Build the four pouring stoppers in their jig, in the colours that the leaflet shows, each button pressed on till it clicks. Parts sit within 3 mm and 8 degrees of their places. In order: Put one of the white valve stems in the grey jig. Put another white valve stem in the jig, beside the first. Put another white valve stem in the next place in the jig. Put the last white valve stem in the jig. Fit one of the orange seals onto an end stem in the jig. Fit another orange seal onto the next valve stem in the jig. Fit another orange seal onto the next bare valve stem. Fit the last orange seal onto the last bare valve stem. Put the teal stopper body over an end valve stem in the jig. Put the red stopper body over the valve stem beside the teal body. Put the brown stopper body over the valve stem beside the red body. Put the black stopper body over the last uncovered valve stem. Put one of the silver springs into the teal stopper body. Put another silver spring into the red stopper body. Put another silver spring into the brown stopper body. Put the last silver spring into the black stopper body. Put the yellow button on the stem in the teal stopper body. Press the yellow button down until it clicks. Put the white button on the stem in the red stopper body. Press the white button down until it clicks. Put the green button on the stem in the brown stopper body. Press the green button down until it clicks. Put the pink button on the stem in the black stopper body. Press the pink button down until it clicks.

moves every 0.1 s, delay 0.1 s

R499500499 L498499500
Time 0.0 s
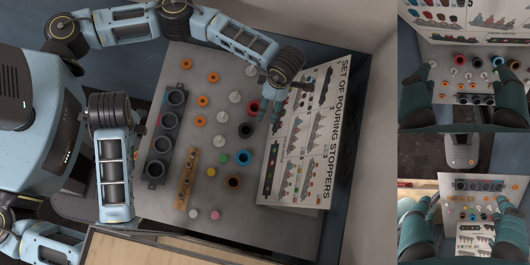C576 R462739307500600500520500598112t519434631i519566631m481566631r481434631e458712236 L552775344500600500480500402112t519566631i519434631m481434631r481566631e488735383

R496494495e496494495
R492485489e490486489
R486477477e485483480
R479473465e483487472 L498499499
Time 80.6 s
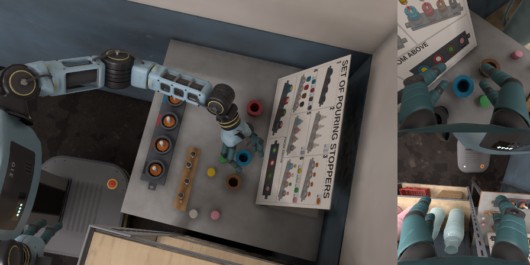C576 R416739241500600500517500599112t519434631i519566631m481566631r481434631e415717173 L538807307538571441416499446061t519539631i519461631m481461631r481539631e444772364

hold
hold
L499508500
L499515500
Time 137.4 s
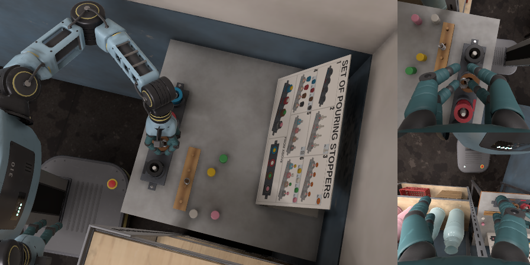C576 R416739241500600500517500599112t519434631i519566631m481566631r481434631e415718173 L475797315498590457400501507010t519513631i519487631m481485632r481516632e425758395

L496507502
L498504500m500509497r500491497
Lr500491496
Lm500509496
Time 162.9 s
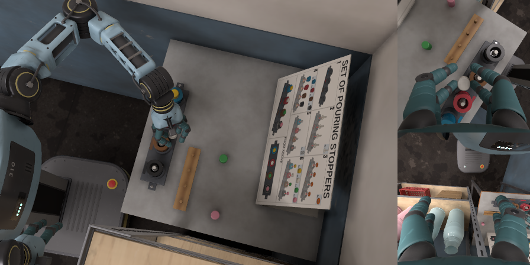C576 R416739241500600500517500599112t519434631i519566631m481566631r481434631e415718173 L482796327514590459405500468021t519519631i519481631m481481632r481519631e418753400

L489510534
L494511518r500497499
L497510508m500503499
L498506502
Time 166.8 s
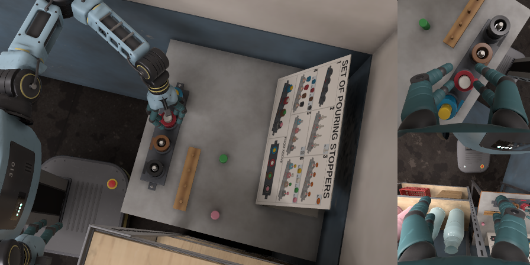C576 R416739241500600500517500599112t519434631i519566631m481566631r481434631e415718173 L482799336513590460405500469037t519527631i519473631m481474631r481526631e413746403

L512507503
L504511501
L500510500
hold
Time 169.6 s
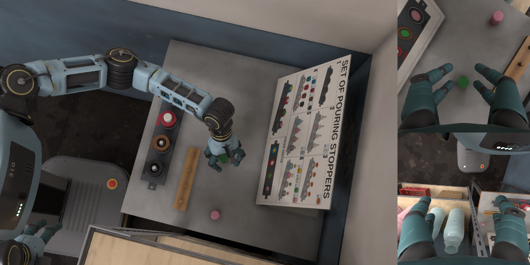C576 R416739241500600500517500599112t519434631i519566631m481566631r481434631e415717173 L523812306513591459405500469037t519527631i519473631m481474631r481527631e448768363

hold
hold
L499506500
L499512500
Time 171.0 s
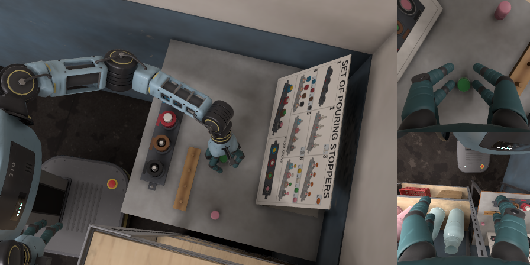C576 R416739241500600500517500599112t519434631i519566631m481566631r481434631e415717173 L523818305513590460405500469029t519522631i519477631m481477631r481522631e447770362

Lt500499499i500501499m500501500r500498499
L498498500t500495498i500507498m500506498r500493498
L491490501t500499500i500502500m500503500r500499500
L482482504
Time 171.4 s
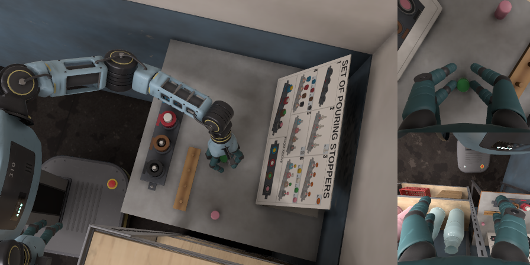C576 R417739241500600500517500599112t519434631i519566631m481566631r481434631e415717173 L523818305513590460405500469020t519518630i519482630m481480631r481518631e447770363

L467474507
L453471510
L444471512m500502500
L440471512
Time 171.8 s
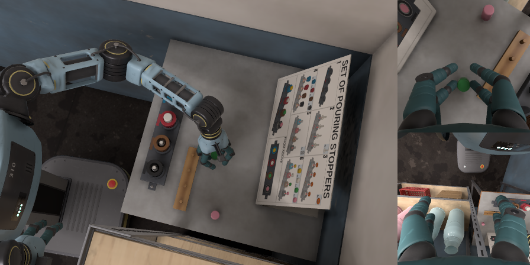C576 R417739241500600500517500599112t519434631i519566631m481566631r481434631e415718173 L511810308514590460405501468021t519518631i519482631m481480631r481520631e440769376

L438472512r500498500e469490539
L438474512m500502499
L439477512r500498499
L442483512
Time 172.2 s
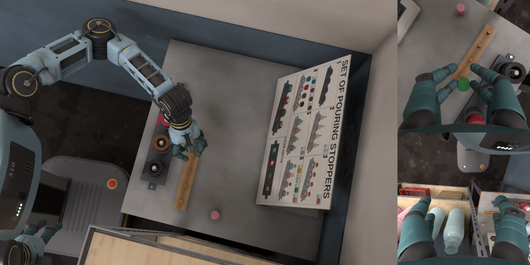C576 R416739241500600500517500599112t519434631i519566631m481566631r481434631e415718173 L491800313515590460405501468021t519518631i519482631m481481631r481520632e428764390

L453493509m500502499r500498499
L467503506
L482508503r500497499
L492508501m500503499
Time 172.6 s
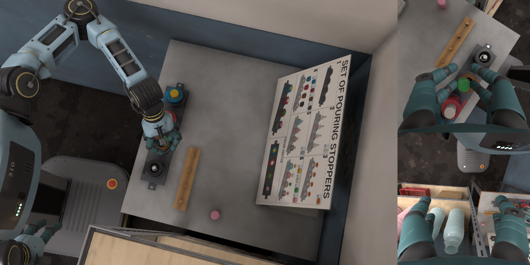C576 R416739241500600500517500599112t519434631i519566631m481566631r481434631e415718173 L476798316514590460405501468021t519518631i519482631m481481631r481519631e420758398

hold
hold
Lm500503500
hold
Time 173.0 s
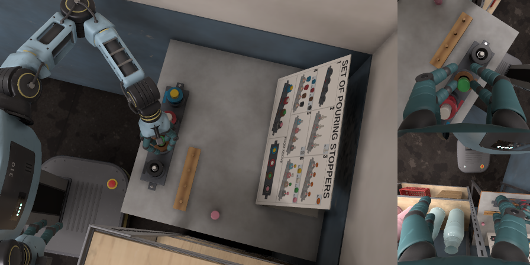C576 R417739241500600500517500599112t519434631i519566631m481566631r481434631e415718173 L475800316513590460405500469021t519518631i519482631m481481631r481519631e420758398

hold
Lr500497499
L499500500m500503499
L499504500
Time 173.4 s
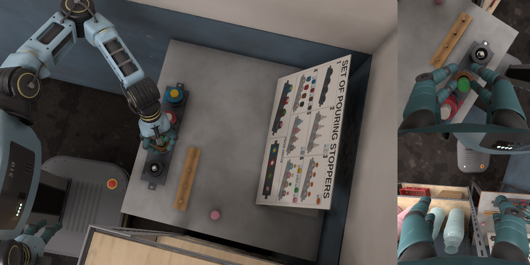C576 R417739241500600500517500599112t519434631i519566631m481566631r481434631e415718173 L475800316513590460405500469021t519518631i519482631m481481632r481519631e420758398

L498509500r500496500
L498511499
L499510499
L499506500
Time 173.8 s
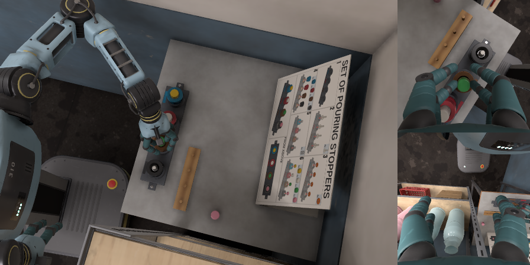C576 R416739241500600500517500599112t519434631i519566631m481566631r481434631e415718173 L475803316513590460405500469021t519518631i519482631m481481631r481519632e419758398

hold
Lr500496499
Lm500504498
Lr500497498
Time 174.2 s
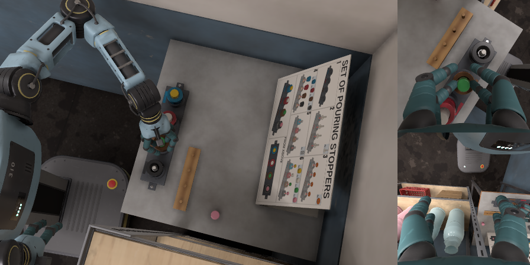C576 R416739241500600500517500599112t519434631i519566631m481566631r481434631e415718173 L475804316513590460405500469021t519518631i519482631m481481631r481519632e419759398

Lt500506500i500494500m500498499r500502499
Lt500508500i500492500m500494499r500506499
Lm500493499r500507499
Lm500494500r500506500
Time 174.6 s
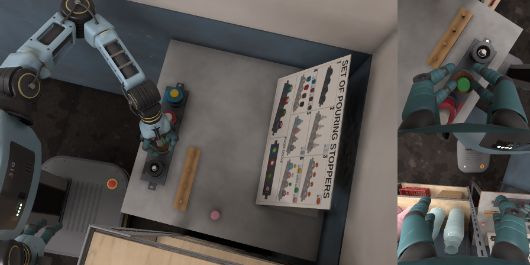C576 R417739241500600500517500599112t519434631i519566631m481566631r481434631e415718173 L475804316513591460405500469034t519525631i519475631m481477630r481523631e419759398

Lm500497501
hold
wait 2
L499490499
L501482500
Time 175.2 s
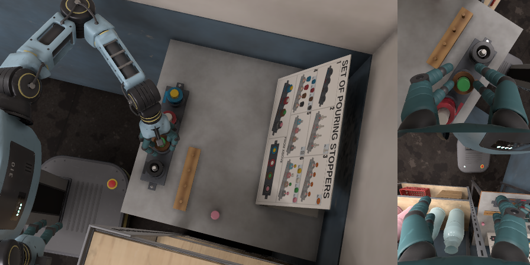C576 R417739241500600500517500599112t519434631i519566631m481566631r481434631e415718173 L475803316513590460405500469036t519526631i519474631m481474631r481526631e419758398

L510482503
L519489507
L518500507
L512508505
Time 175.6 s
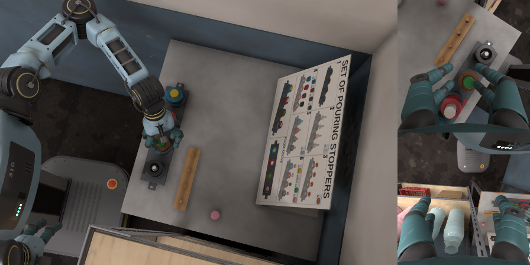C576 R416739241500600500517500599112t519434631i519566631m481566631r481434631e415718173 L480799318513590459405500469037t519526631i519474631m481474631r481526631e422759396

L504511502
L500509500
L499508500
hold
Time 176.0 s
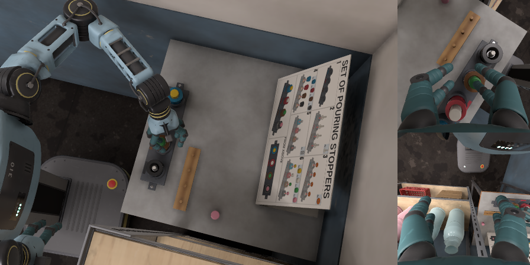C576 R416739241500600500517500599112t519434631i519566631m481566631r481434631e415718173 L481801318513590459405499469037t519526631i519474631m481474631r481525630e422760396

Lr500502502
hold
hold
L500496499r500502503
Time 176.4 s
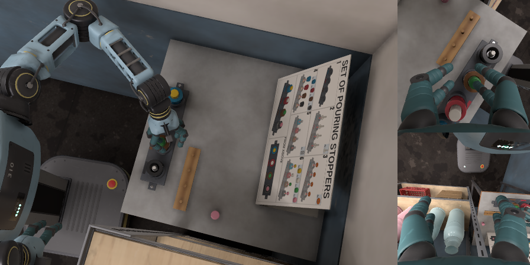C576 R416739240500600500517500599112t519434631i519566631m481566631r481434631e415718173 L481801318512591460405499469037t519526631i519474631m481474631r481526630e422760396

L503488495
L511484482
L520486467
L526494454r500499499
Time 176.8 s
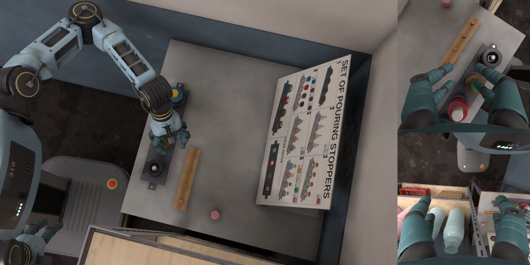C576 R417739241500600500517500599112t519434631i519566631m481566631r481434631e415718173 L484798314513591459405499469037t519526631i519474631m481474631r481528632e427763391

L530503448
L532508446
L533512446
L532512446
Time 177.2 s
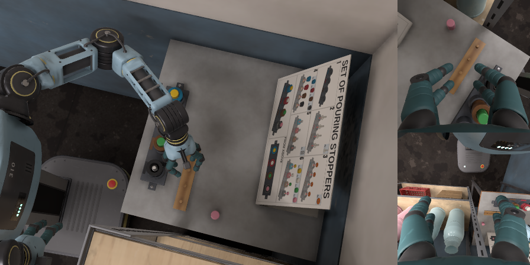C576 R417739241500600500517500599112t519434631i519566631m481566631r481434631e415717173 L495800295512591460405499469037t519526631i519474631m481474631r481527631e441770374

L532513447
L532513447
L532514448
L531515450
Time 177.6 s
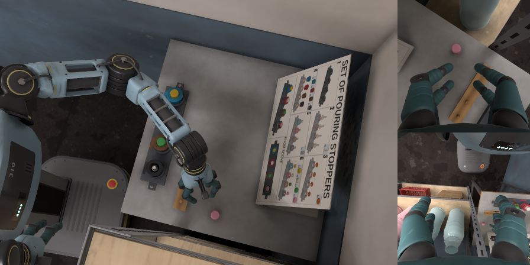C576 R416739241500600500517500599112t519434631i519566631m481566631r481434631e415717173 L505804279512591460405499469037t519526631i519474631m481474631r481527631e448770360

L528515454
L521515465500499498500
L513514477
L506511489
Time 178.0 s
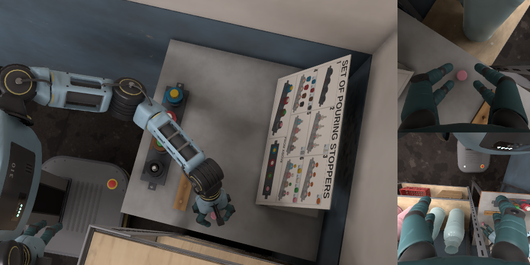C576 R417739240500600500517500599112t519434631i519566631m481566631r481434631e415717173 L515810263512591460405499469037t519526631i519474631m481474631r481527631e453767339

L503508496
L500505500
hold
hold
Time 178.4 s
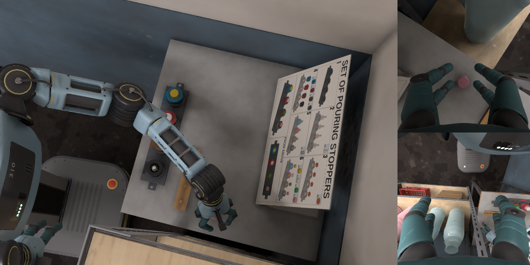C576 R416739241500600500517500599112t519434631i519566631m481566631r481434631e415717173 L516812262513591460405500469037t519526631i519474631m481474631r481527631e453767337

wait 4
L499499502
hold
hold
hold
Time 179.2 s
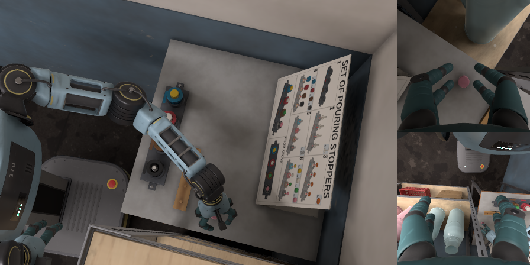C576 R416739240500600500517500599112t519434631i519566631m481566631r481434631e415717173 L516812262513591460405500468037t519526631i519474631m481474631r481527631e453768338

L499507500
L499513500
L499515501
L499512501
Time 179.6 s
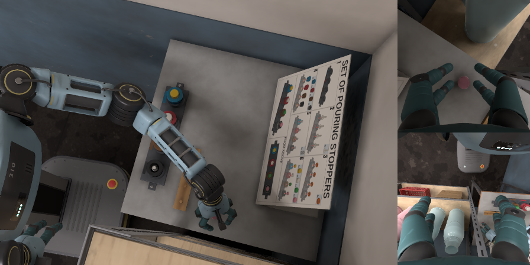C576 R416739240500600500517500599112t519434631i519566631m481566631r481434631e415717173 L516816262513591460405500469037t519526631i519474631m481474631r481527631e452769337

L499507501
hold
hold
hold
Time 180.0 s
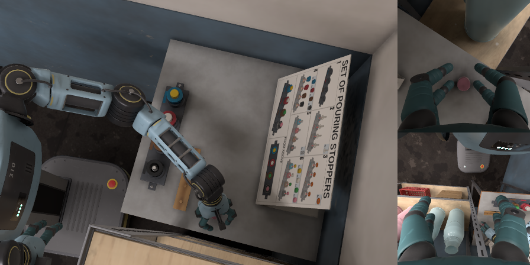C576 R416739240500600500517500599112t519434631i519566631m481566631r481434631e415717173 L516818262513591460405500469037t519526631i519474631m481474631r481527631e452769337

L499500501t500495500i500505500m500505500r500494500
hold
Lt500495500i500505500m500505500
L499500501t500496500i500505500m500505500r500496500
Lt500496499i500506499m500506499r500494499
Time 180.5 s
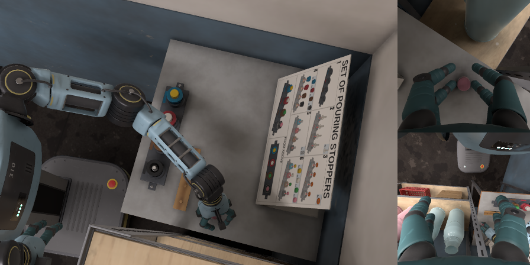C576 R416739240500600500517500599112t519434631i519566631m481566631r481434631e415717173 L516818262513591460405500469025t519521631i519479631m481479631r481521631e452769337

L498498501t500498500i500502500m500502500r500498500
L493492505t500496499i500506498m500507498r500493498e498504506
L485484510t500500501i500499500m500501500r500499500
L473478519t500501500
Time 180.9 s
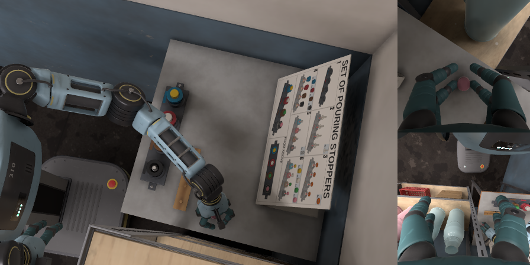C576 R417739240500600500517500599112t519434631i519566631m481566631r481434631e415718173 L514816264514591460405500468017t519517631i519484630m481481631r481519631e451770340

L463475527i500498501
L455475533
L452475535m500502500
L450476535r500498499
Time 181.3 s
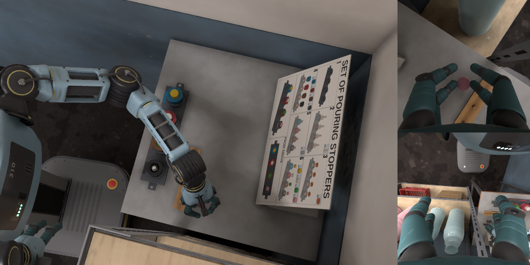C576 R416739241500600500517500599112t519434631i519566631m481566631r481434631e415718173 L503808272515590460405501468021t519519631i519482631m481480631r481520631e449773352

L450477535e479501544
L449478535
L450479536r500498499
L451483535m500503499
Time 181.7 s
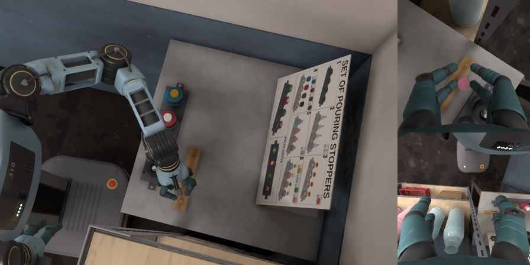C576 R416739241500600500517500599112t519434631i519566631m481566631r481434631e415718173 L486800285515590459405501468021t519519631i519482631m481480632r481519631e442773368

L454489533
L464499525r500497500
L476507516m500503499
L488510508
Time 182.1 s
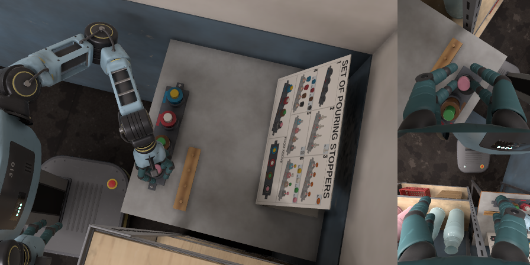C576 R416739241500600500517500599112t519434631i519566631m481566631r481434631e415718173 L471798296515590460405501468021t519519631i519482631m481481631r481519631e431769384

L494509503
Lm500503499
hold
hold
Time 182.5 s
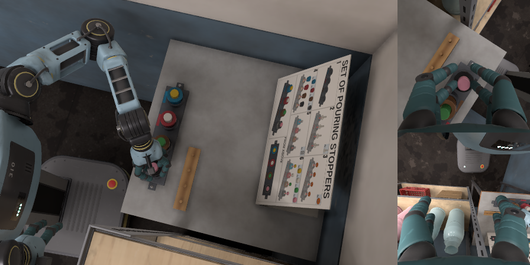C576 R417739241500600500517500599112t519434631i519566631m481566631r481434631e415718173 L470800297514591460405500468021t519519631i519482631m481481631r481519632e430769386

Lr500496499
Lm500503499
hold
Lr500496498
hold
L499500499
Lm500504499
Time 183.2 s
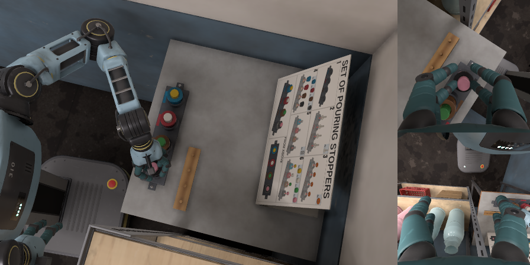C576 R416739241500600500517500599112t519434631i519566631m481566631r481434631e415717173 L470800297513591460405500468021t519519631i519482631m481481631r481519631e430769385

hold
L500499500
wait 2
Lm500505498
L499502500
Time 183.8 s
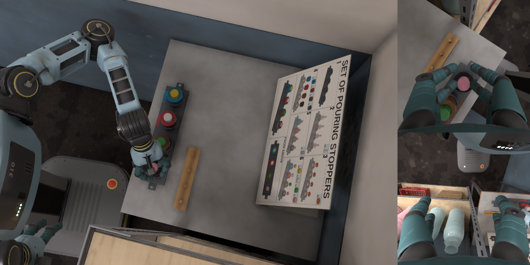C576 R416739241500600500517500599112t519434631i519566631m481566631r481434631e415717173 L470800296513591460405500468021t519519631i519482631m481481631r481519631e430769385

L498506502
L498509503r500496500
L498509502m500504499
L499507501
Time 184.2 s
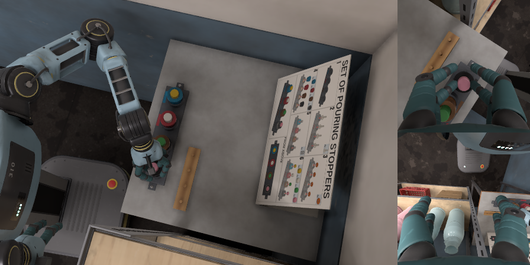C576 R416739241500600500517500599112t519434631i519566631m481566631r481434631e415717173 L470802297513591460405500468021t519519631i519482631m481482631r481519631e429770386

Lr500495499
hold
hold
L499500500r500495498
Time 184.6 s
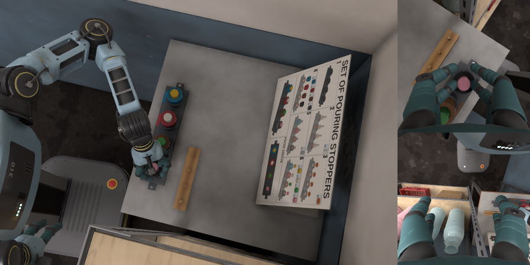C576 R416739241500600500517500599112t519434631i519566631m481566631r481434631e415717173 L470804297513591460405500468021t519519631i519482631m481481631r481519632e429770386

hold
Lt500508500i500492500m500495500r500504499
Lm500494500r500505499
Lt500506500m500493500r500506499
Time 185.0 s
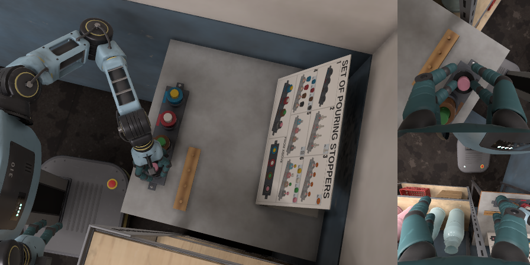C576 R416739241500600500517500599112t519434631i519566631m481566631r481434631e415717173 L470804297513591460405500468032t519525631i519477631m481478631r481521631e429770386

Lr500505500
hold
hold
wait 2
L499490500
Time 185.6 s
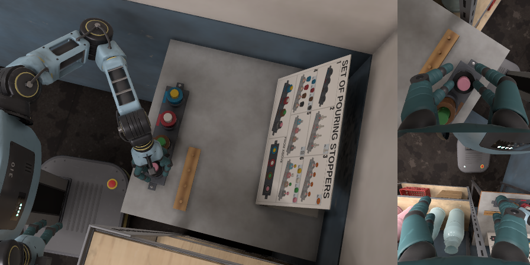C576 R416739241500600500517500599112t519434631i519566631m481566631r481434631e415717173 L470804297513591460405500468037t519526631i519474631m481474631r481526631e429770386

L501482501
L510482503
L519489505
L518500505
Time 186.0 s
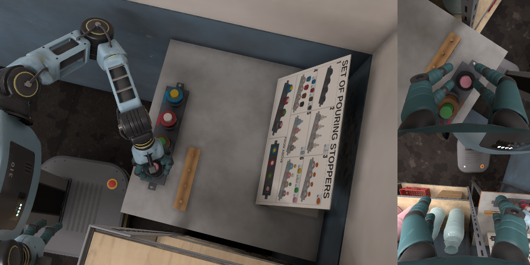C576 R416739241500600500517500599112t519434631i519566631m481566631r481434631e415717173 L473799298513591460405500469037t519526631i519474631m481474631r481526631e431768385

L512508503
L504511502
L501510501
Lr500501501
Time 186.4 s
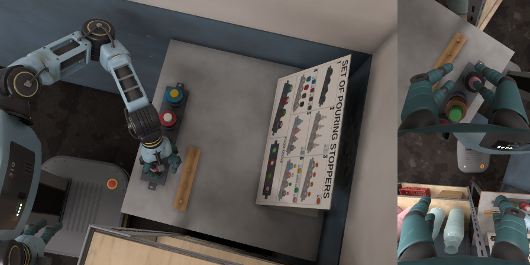C576 R416739241500600500517500599112t519434631i519566631m481566631r481434631e415717173 L476801299513591460405500469037t519526631i519474631m481474631r481526630e431769385

hold
hold
L500506501
Lr500501502
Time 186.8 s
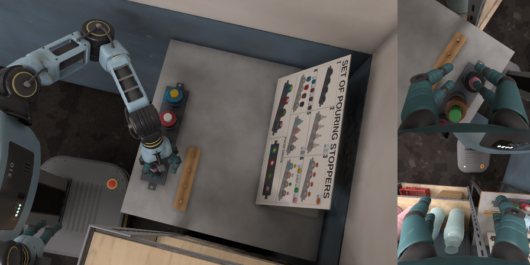C576 R416739241500600500517500599112t519434631i519566631m481566631r481434631e415718173 L476801299513591460405499468037t519526631i519474631m481474631r481526630e431769385

L499504501t500506500i500493500m500493500r500508502
L500494501t500512500i500488500m500488500r500516502
L499482501r500518502
L495467501r500517501
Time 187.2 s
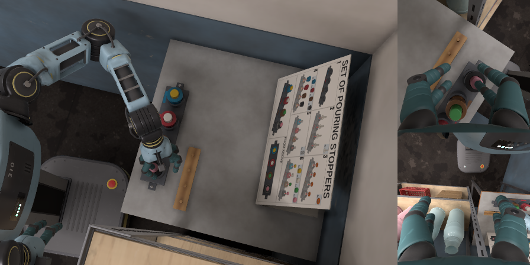C576 R417739241500600500517500599112t519434631i519566631m481566631r481434631e415718173 L476800299513591460405499468055t519536631i519465631m481465631r481537632e432768385

L490455501t500502500r500504500
L485450502r500497499
L482451503e509488499
L483458504e508490498
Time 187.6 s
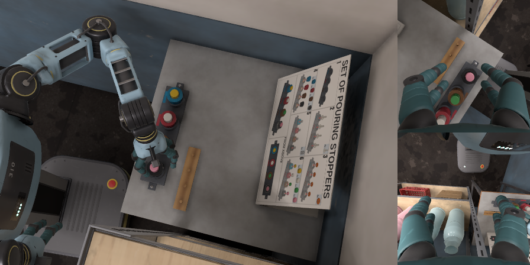C576 R416739241500600500517500599112t519434631i519566631m481566631r481434631e415717173 L472784300514591460405500468060t519538631i519462631m481462631r481540631e434764385

L486468503r500498500
L491481502
hold
hold
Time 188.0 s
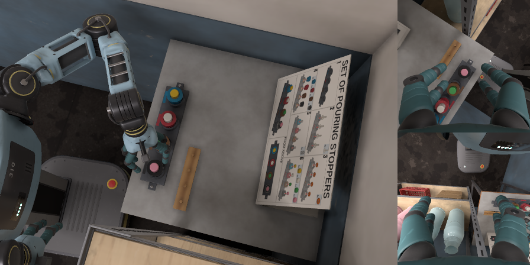C576 R416739241500600500517500599112t519434631i519566631m481566631r481434631e415718173 L469775301514591460405500468060t519538631i519462631m481462631r481538631e436762385

hold
hold
hold
hold
